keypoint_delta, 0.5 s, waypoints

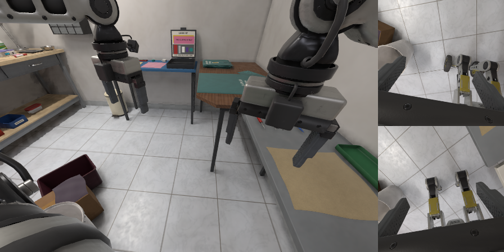R 138 191 181, 0 100 0, 88 0 -47, 110. L -174 188 350, 0 100 0, 89 0 -47, 110. Base. Head 28 38. Camera 1216, 0 61 79, 100 0 0

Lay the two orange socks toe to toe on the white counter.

R501500500 L501500500 B500500374
